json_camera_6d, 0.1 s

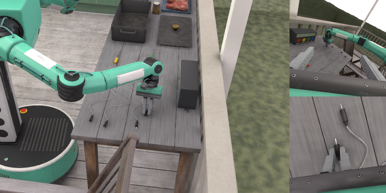R 9 66 1546, -12 94 32, -98 -17 12, 12. L -237 -531 1763, 39 66 -64, -87 3 -50, 110. Base. Camera 1054, 5 -77 -64
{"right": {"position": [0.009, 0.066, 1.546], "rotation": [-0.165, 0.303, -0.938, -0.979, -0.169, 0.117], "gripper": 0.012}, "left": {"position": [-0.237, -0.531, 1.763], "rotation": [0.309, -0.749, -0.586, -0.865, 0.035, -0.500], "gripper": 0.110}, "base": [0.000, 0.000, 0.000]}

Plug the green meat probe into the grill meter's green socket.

{"right": {"position": [0.012, 0.047, 1.535], "rotation": [-0.124, 0.309, -0.943, -0.986, -0.143, 0.083], "gripper": 0.000}, "left": {"position": [-0.237, -0.531, 1.763], "rotation": [0.307, -0.750, -0.587, -0.866, 0.036, -0.499], "gripper": 0.110}, "base": [0.000, 0.000, 0.000]}
